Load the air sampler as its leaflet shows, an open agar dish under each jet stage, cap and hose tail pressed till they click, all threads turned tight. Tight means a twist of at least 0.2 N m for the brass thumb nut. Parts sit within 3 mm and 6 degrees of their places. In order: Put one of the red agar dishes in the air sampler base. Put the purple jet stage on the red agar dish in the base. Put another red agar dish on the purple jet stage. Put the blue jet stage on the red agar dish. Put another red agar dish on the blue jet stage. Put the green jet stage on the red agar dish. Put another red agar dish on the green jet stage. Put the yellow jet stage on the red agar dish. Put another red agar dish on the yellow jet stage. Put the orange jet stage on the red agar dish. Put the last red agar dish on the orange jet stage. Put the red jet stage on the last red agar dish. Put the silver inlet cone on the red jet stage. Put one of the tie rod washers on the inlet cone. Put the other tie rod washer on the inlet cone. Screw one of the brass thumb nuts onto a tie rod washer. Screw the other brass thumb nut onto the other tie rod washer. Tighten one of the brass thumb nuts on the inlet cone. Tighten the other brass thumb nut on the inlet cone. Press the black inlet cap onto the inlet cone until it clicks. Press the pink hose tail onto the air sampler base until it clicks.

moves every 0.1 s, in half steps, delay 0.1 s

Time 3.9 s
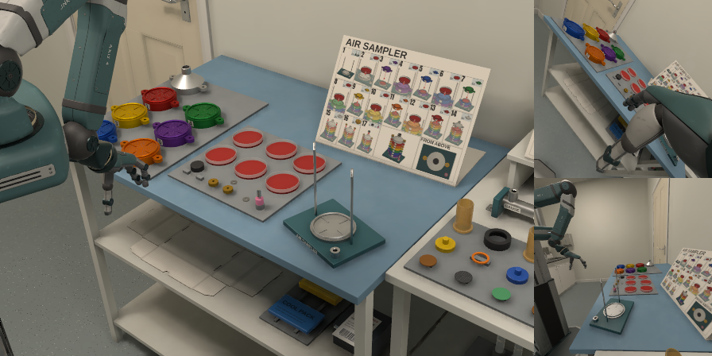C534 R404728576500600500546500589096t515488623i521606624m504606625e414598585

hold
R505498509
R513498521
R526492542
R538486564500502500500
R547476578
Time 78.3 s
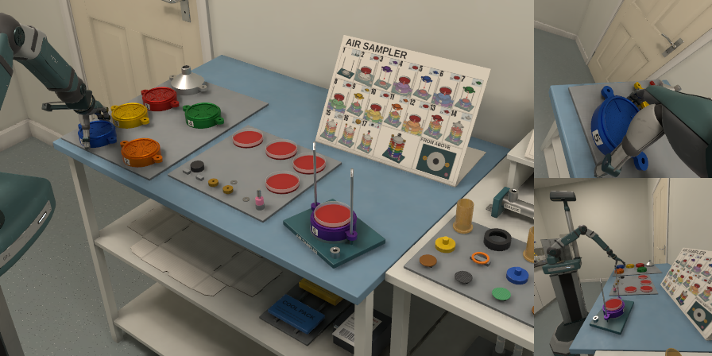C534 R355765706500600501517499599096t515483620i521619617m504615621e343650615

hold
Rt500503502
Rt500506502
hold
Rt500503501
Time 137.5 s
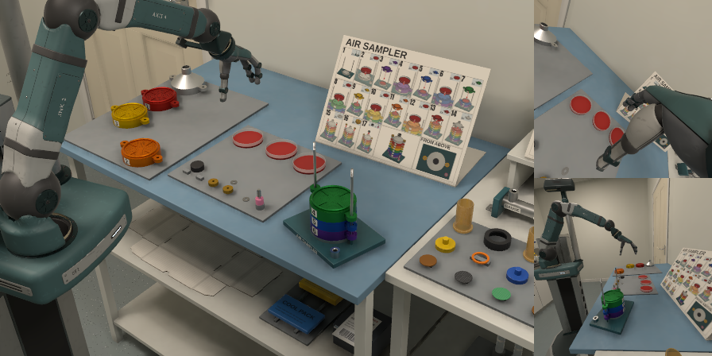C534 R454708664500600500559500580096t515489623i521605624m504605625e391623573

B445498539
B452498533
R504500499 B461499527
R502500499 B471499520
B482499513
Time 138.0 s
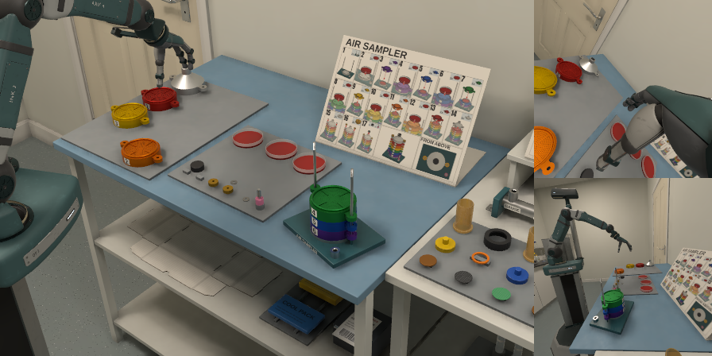C534 R417708683501600500550500587096t515489623i521605624m504605625e366623585

R505500496
hold
hold
hold
hold
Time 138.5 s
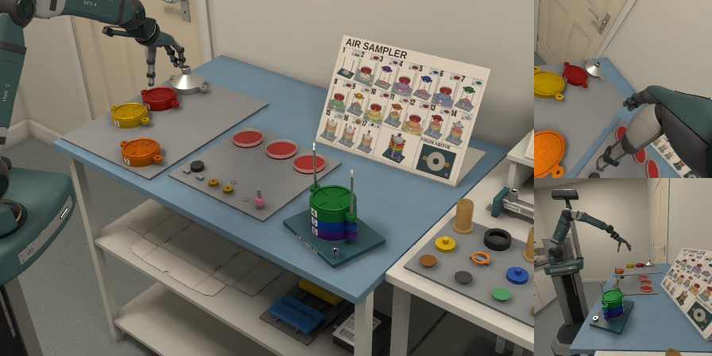C534 R415708684501600500549500587096t515489623i521605624m504605625e364623586

hold
hold
R516510504500502500500 B500500500
R536522508500504500500
R560538513500508500500
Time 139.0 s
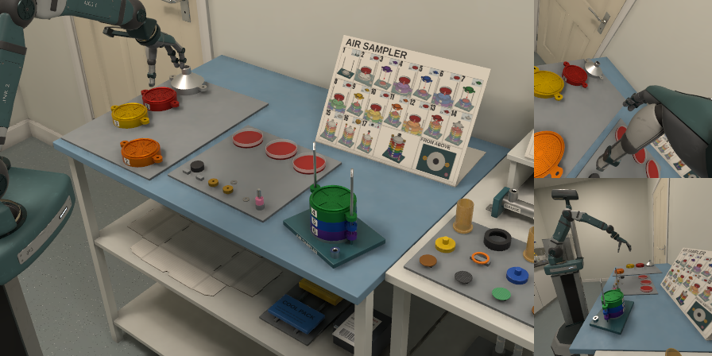C534 R418710685501600500550500586096t515489623i521605624m504605625e365624588

R574548517500510500500
R582554517500510500500
R587556517500510500500
R589556517502512499500
R589556517502510499500
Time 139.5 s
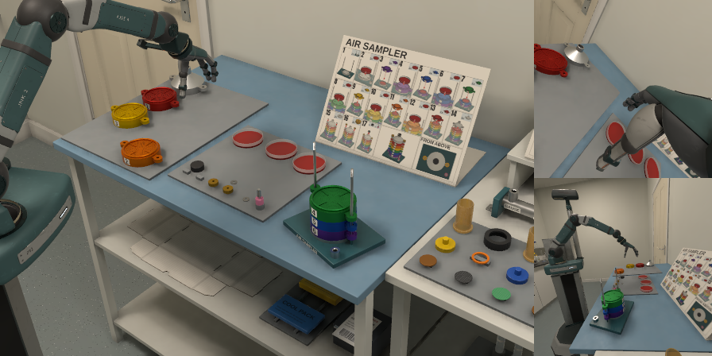C534 R439724690500600500558500581096t515489623i521605624m504605625e378637598

R589556517502510499500
R587558517500510500500
R582564517500508500500
R571572514501506498500
R553580509501504498500
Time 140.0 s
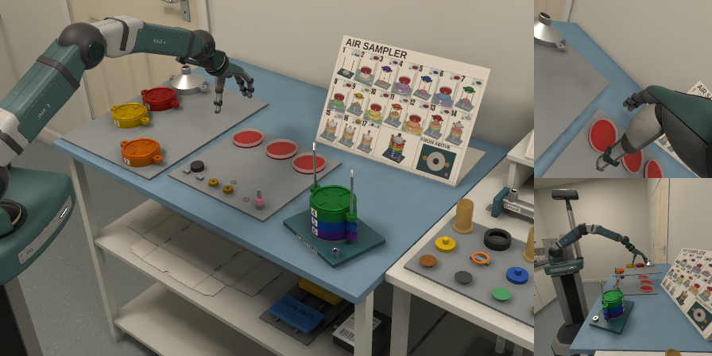C534 R460741694499600499564501576096t515489623i521605624m504605625e391658606

R533582507502504499500
R516568504
R506550500
R501524498
R499508498
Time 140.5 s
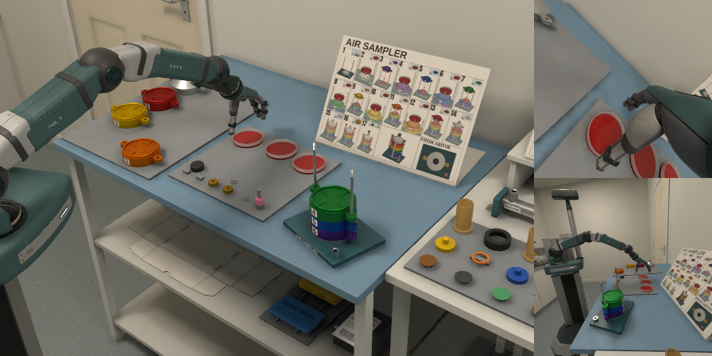C534 R465756695500600500566500575096t515489623i521605624m504605625e395670609

hold
hold
R500510500
R500522500
R500530500
R500530500499498498500
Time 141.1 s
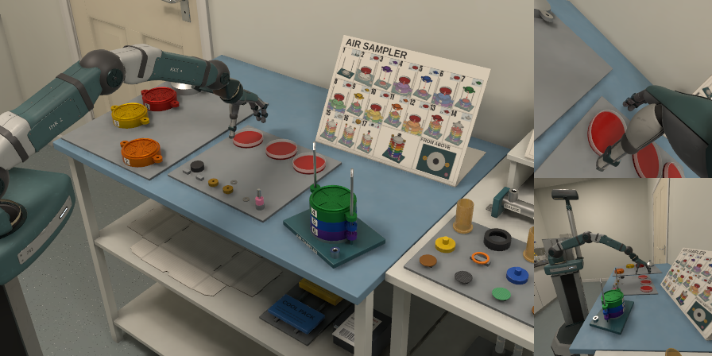C534 R465759695500600500566500575096t515489623i521605624m504605625e396673610

R499528498
R499524498
hold
R500504500
hold
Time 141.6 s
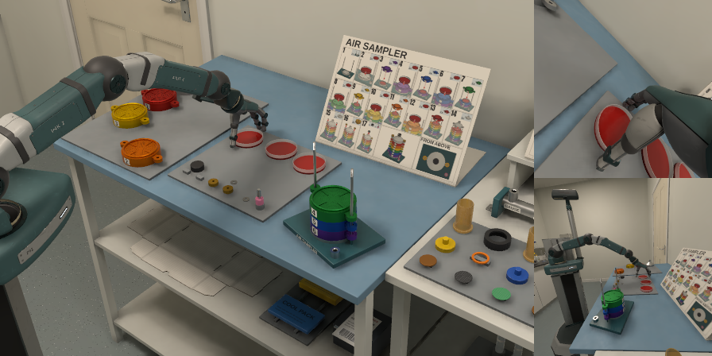C534 R465765695500600500565500576096t515489623i521605624m504605625e396675610

Rt500508501i500491501m500488500
R500500500
Rt500507501m500495500
Rt500505500i500496500m500497500
Rt500503500i500499500m500499500
Rt500506501i500496501m500497500
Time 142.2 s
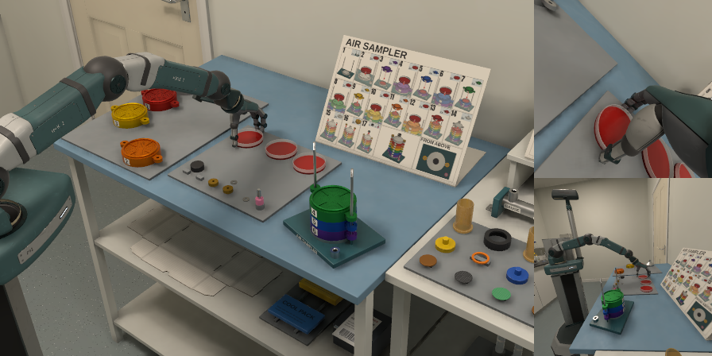C534 R465765695500600500565500576083t516497624i521595625m504596625e396676610

Rt500510502i500493501m500496500
hold
Rt500511501i500493501m500495500
hold
hold
R500476500t500510501
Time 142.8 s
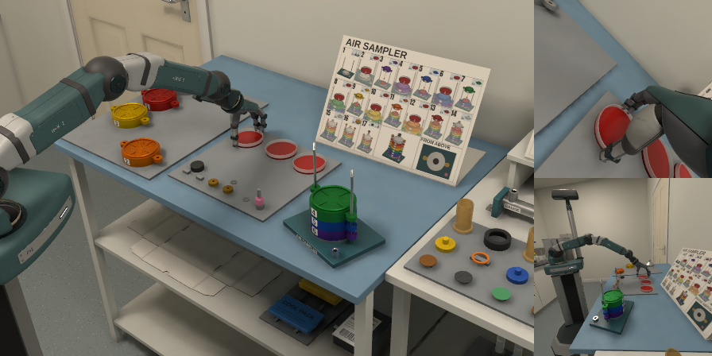C534 R465765695500600500565500576081t516499625i521595626m504595625e396675610

R499450498
R499420498
R502404493500502500500
R511402480500504500500
R519412461500506500500
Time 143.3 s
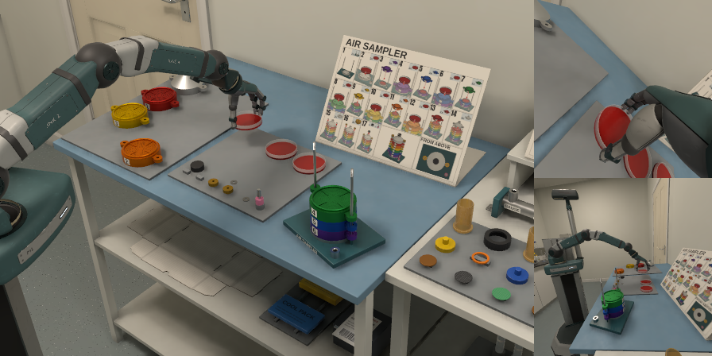C534 R466745694501600500566499575081t516498625i521594626m504595625e394663607

R531430436500510500500
R540444419500514500500
R545452409500514500500
R547454406498516501500
R548456404498516501500
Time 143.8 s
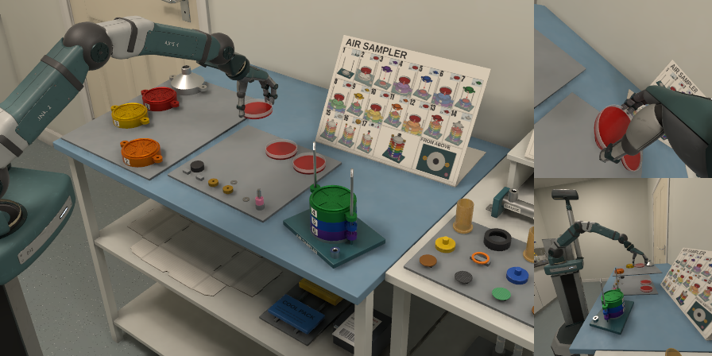C534 R476730673501600500574499567081t516498625i521594626m504595625e394648595

R550456403498516501500
R550456403500516500500
R550456403500516500500
R548456404500516500500
R549456401498518501500
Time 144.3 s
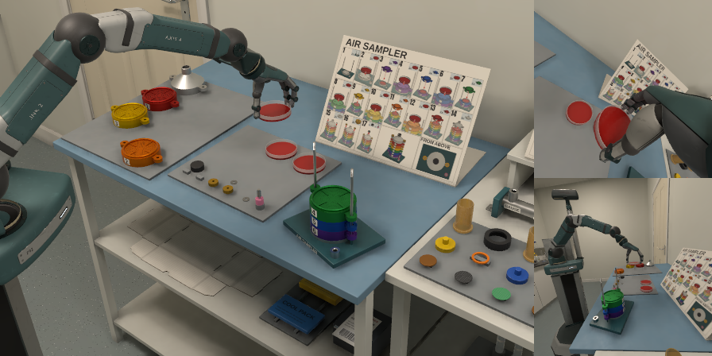C534 R488719649501600500583499555081t516498625i521594626m504595625e395639583

R549458401498518501500
R549460401500518500500
R549466401500518500500
R551474399500518500500
R554484396498518501500
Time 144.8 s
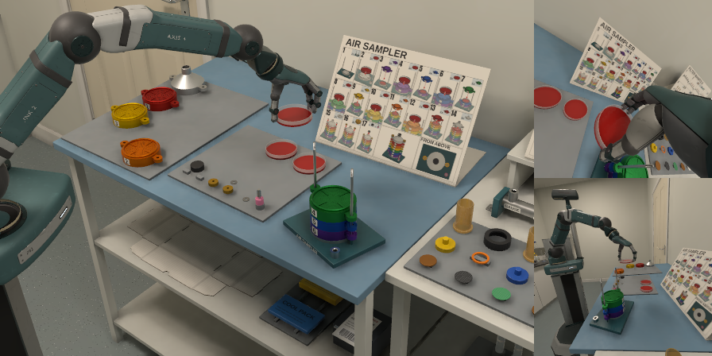C534 R501709624500600500591500541081t516498625i521594626m504595625e397636573

R554490396498518501500
R554496396500518500500
R550500397499518498500
R546512404499516498500
R541524416500514500500
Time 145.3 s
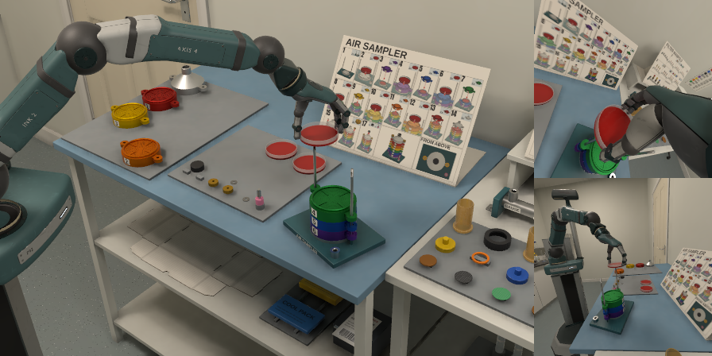C534 R514709598500600500597500526081t516498625i521594626m504595625e403638564

R531546438500510500500
R521568458500506500500
R510588478
R503596491
R499582498
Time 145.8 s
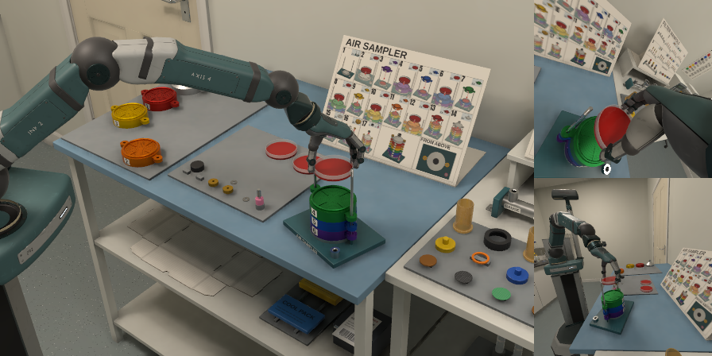C534 R518728588500600500598500520081t516498625i521594626m504595625e409646562

R499556498
R499528498
R500510500
R500500500
hold
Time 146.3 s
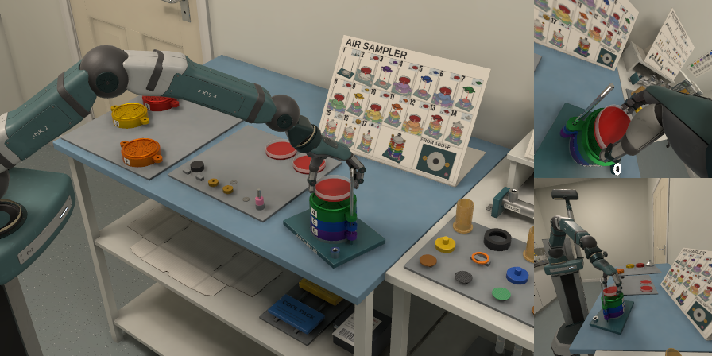C534 R518735588500600500598500521081t515498625i521594626m504595625e411648562

R500498500500500500500
hold
R498506501
R498518499
R497526497
R499524498
R500516500t501505500i499497500m500498500
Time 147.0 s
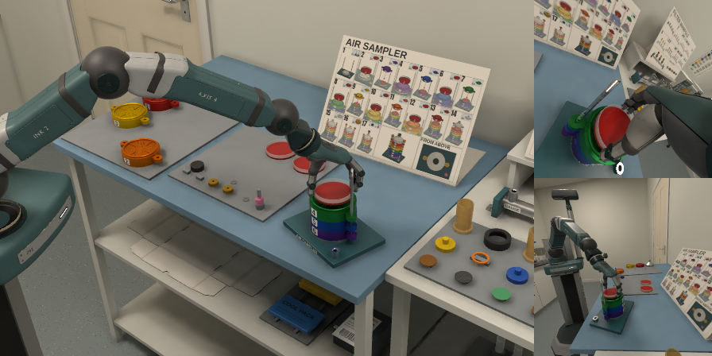C534 R518739588500600500598500521081t515498625i521594626m504595625e412650562

R498508501t501500500i500499500m500499500
Rt500498500i500502500m500502500
Rt499496500i500504500m500505500
Rt499494499i500506500m500510500
Ri500506499m500507500
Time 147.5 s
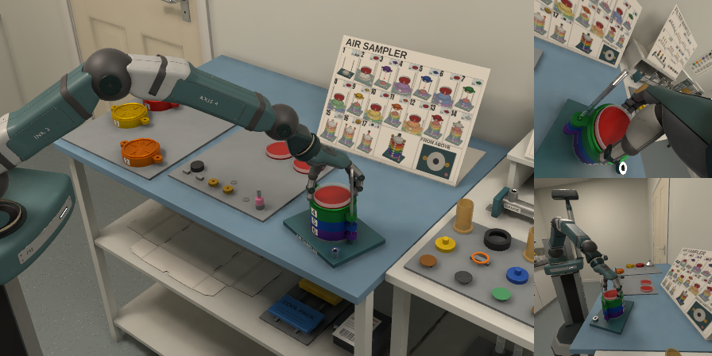C534 R518741588500600500598500521088t516495624i521598626m504598625e412650562

hold
Ri500502500
Rt500499500
hold
hold
hold
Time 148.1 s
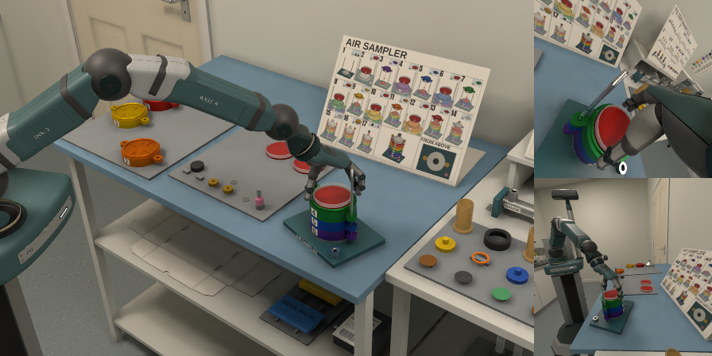C534 R518741588500600500598500521096t515490624i521603625m504604625e412650562

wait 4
R500478500
R500452500
R499422498
R498404501
R488396510500498500500
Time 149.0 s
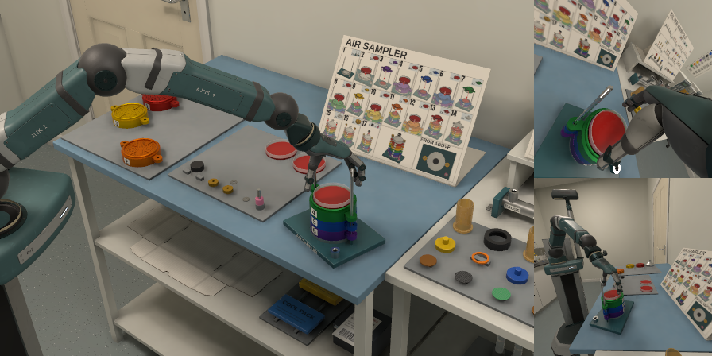C534 R518729588500600500598500521096t515490624i521603625m504604625e409645562

R476398524500496500500t500497499i500504498m500504499
R455420543500492500500t500488495i500516491m500516492
R437446561500488500500t501482490i500518489m500518490
R426472573500486500500
R421490578501484502500t498492494
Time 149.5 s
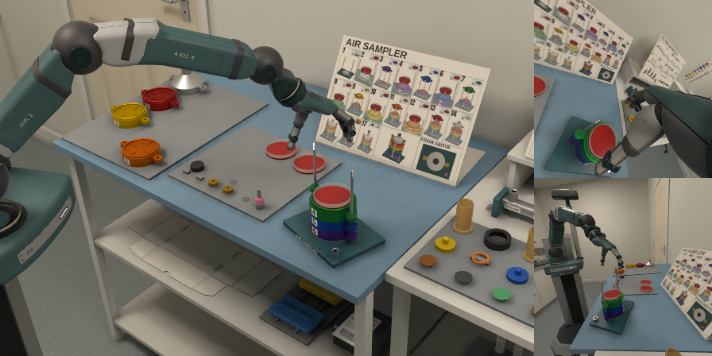C534 R507709598501600500596499527096t516477617i521618617m504619618e397632564

R420500579499482502500t499497498
R420504581500482500500
R420508581500482500500
R420510581501482502500
R420514581501482502500
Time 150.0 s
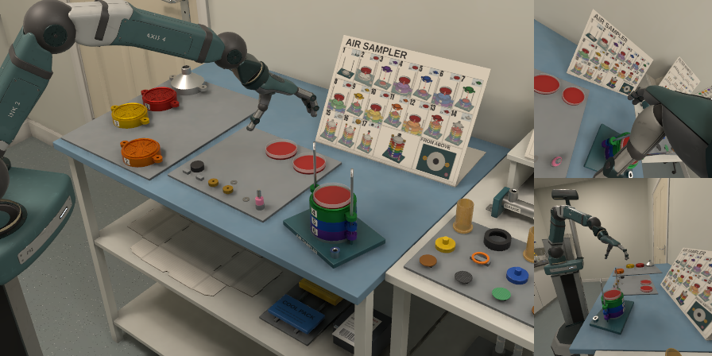C534 R487709618501600500591499542096t515471614i521622614m504622615e386626569

R420518581501482502500
R420522579500480500500
R420522579500480500500
R420522581500480500500
R420522581501480502500
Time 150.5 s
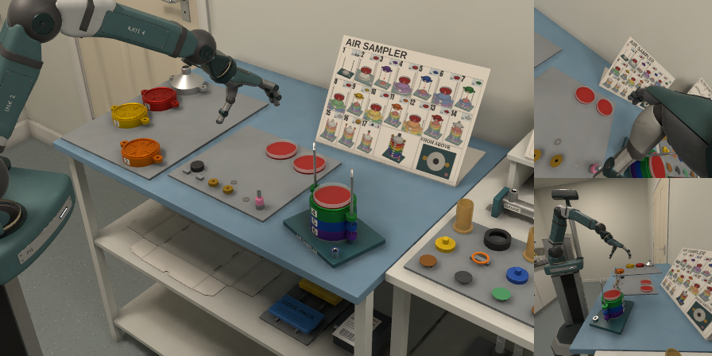C534 R467714638501600500582499557096t515471614i521622614m504622615e379624574

R420522579501480502500
R418522580501480502500
R418520580500480500500
R418522580500480500500
R420522579500480500500
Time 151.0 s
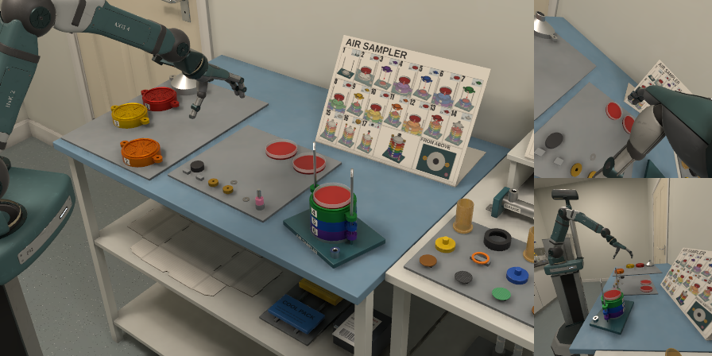C534 R446720658500600500570500572096t515471614i521622614m504622615e374624582

R420522579502480499500
R418520580502480499500
R418522580501480502500
R420520579501480502500
R419522577500480500500
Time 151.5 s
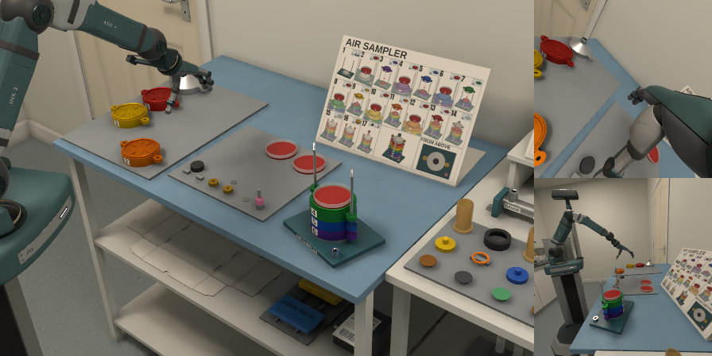C534 R426726679500600500556500583096t515471614i521622614m504622615e370628591

R419520577502482499500
R417522578502482501500
R420522579500482500500
R420522579500482500500
R419522577500482500500
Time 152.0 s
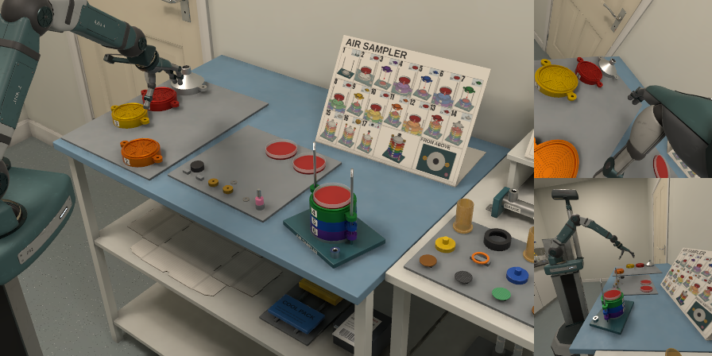C534 R406732699500600500540500591096t515471614i521622614m504622615e366635603

R418520575502484499500
R419520577502484499500
R419522577502484499500
R420530575500486500500
R425540569501488502500
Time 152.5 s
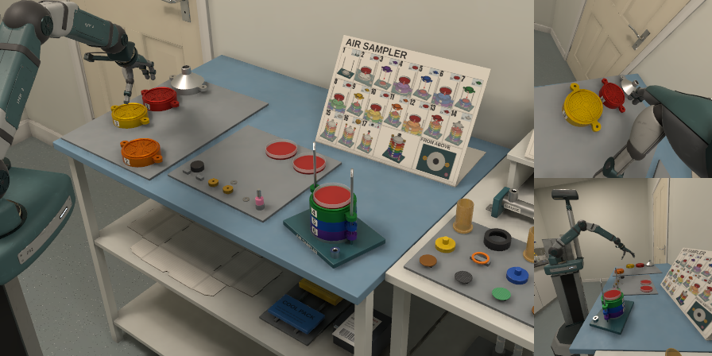C534 R385738719501600500526500597096t515471614i521622614m504622615e360647616

R443560553502490499500
R462576534502492499500
R480572517
R492552507
R498526501
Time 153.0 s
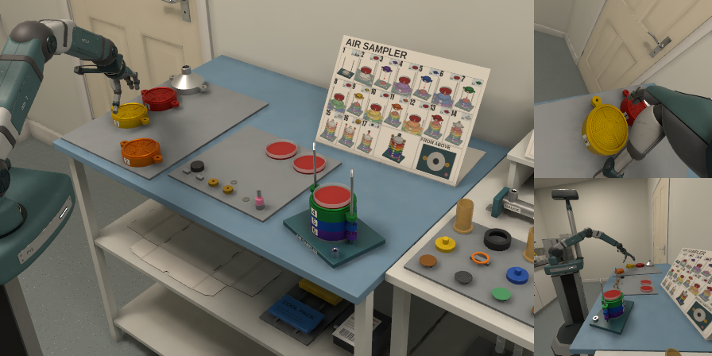C534 R375754729500600500519500598096t515471614i521622614m504622615e357661624

hold
hold
hold
R502520499
R502538501
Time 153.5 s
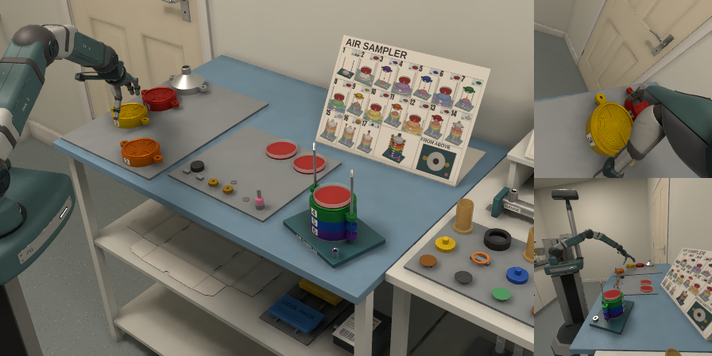C534 R375757729500600500520500598096t515471614i521622614m504622615e357662625

R502546501
R500536500
R499522498
hold
hold
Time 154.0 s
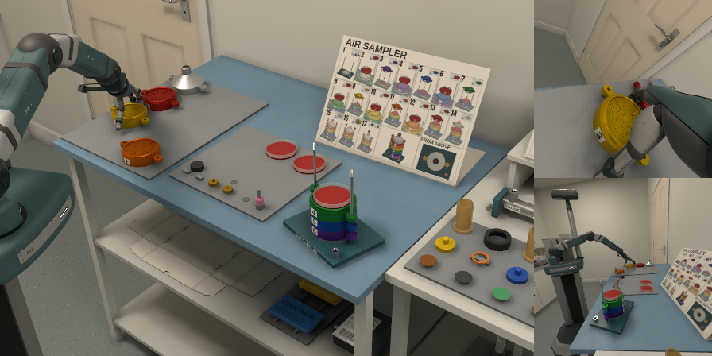C534 R375765730500600500520500598096t515471614i521622614m504622615e358667627

Rt500504502i500495504m500495504
Rt500505503
Ri500495504m500494504
Ri500499500m500494504
Ri500501499m500494504
Rt500502501m500494503
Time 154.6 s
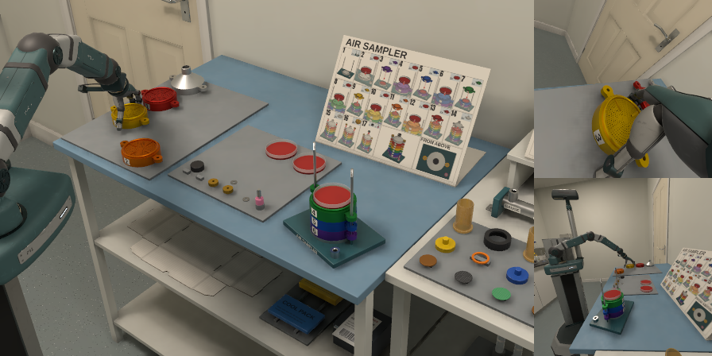C534 R375765730500600500520500598096t515477617i521618617m504615621e358667627

Rt500503501m500499499
Rt500504502m500501499
Rt500504502
hold
hold
hold
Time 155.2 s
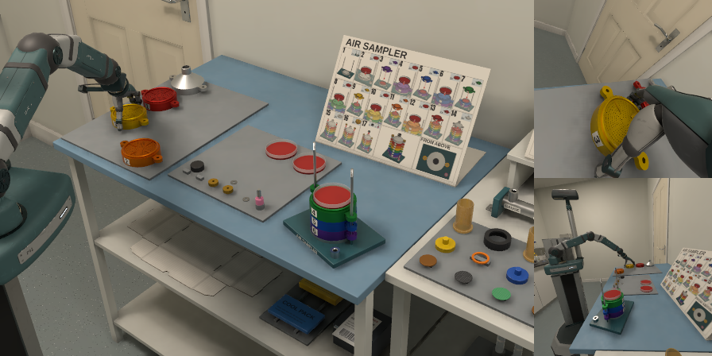C534 R375765730500600500520500598096t515482620i521619616m504614621e358667627

Rt501500500
Rt500505501i500494503m500496501
Rt500500501m500495503
Rt500500501i500495504m500495503
Rt500501501i500497502m500501499
Rt500505502i500496502m500502498
Rt500505502i500494503
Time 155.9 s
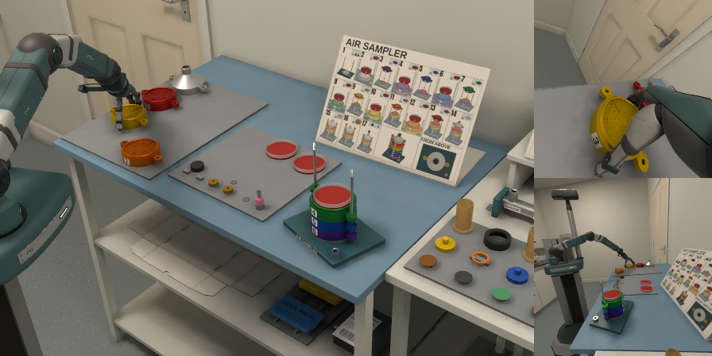C534 R375765730500600500520500598096t515485621i521612620m504611622e358667627

Ri500501500
Rt500502501
Rt500509502i500492502m500497501
Rt501524503i499481505m500491502
Rt501539502i499473506m500486502
Rt501537501
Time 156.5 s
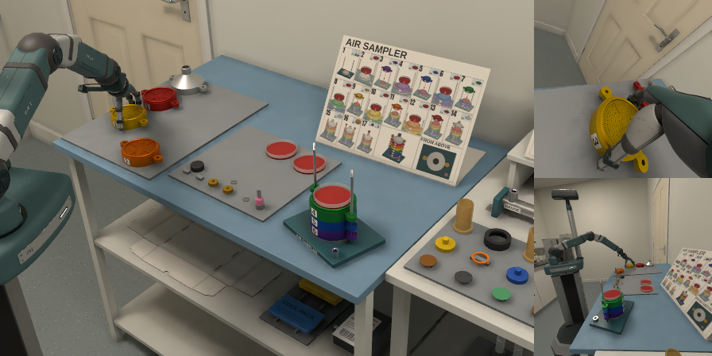C534 R375765730500600500520500598096t515492623i521609622m504608623e358667626

Ri499475505
Rt501534501
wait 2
R502478499
R502452499
R499418498
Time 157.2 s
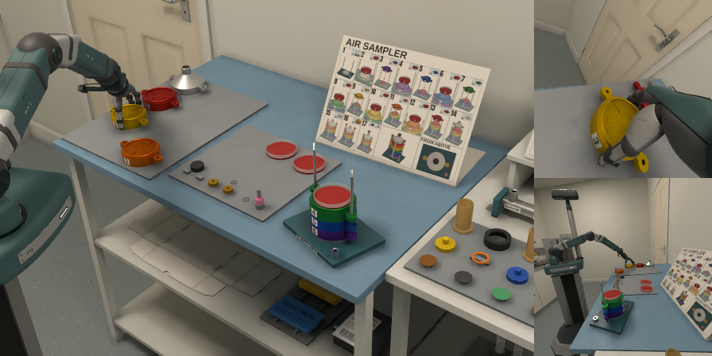C534 R375763730500600500520500598096t515493624i522609622m504608623e358664625

R498400492
R491394478
R485402457
R475416432
R470430415498498501500
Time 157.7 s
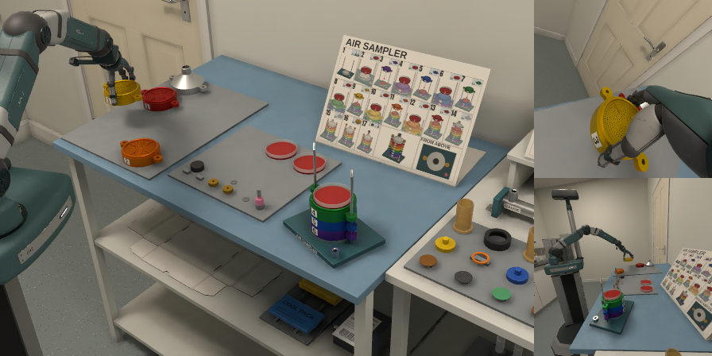C534 R373738723500600501519499598096t515493624i522609622m503609623e355644614

R466442408
R465446406498496501500
R465446406
R465444406498496501500t500535501i498475505m502488502
R465446406498496501500
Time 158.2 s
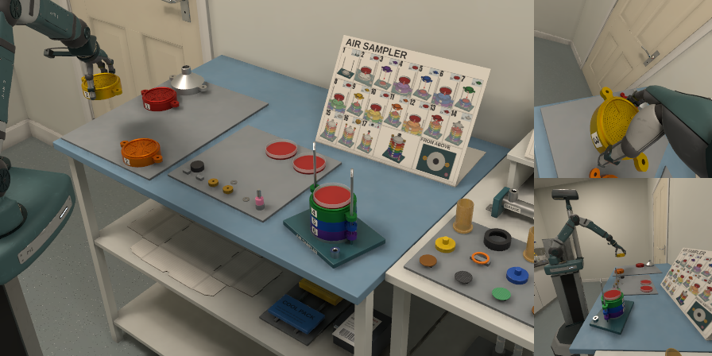C534 R364723700500600501517499599096t515493624i522609622m503609623e349624593

R465446406498496501500
R466448408498496501500
R467450414498496501500
R475462432
R483472453498498501500
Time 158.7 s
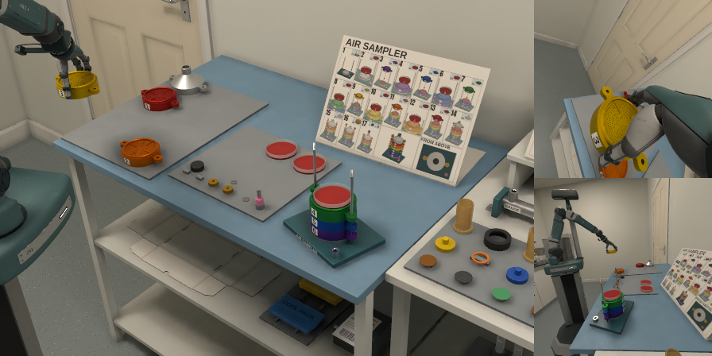C534 R356710676500600500514500599096t515493624i522609622m504609623e345613570

R490486476
hold
hold
hold
hold
